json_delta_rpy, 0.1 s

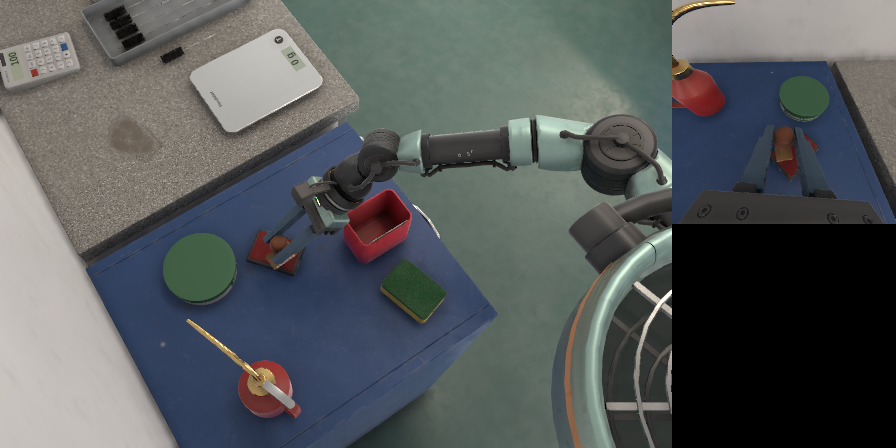R 584 362 96, 11 70 -71, 99 -17 -1, 28. Camera 235 485 1020, 33 -22 -92, -55 -83 0

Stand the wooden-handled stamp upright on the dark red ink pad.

{"arm": {"position": {"x": 5.9, "y": 0.2, "z": -8.8}, "grip": 0.00}}
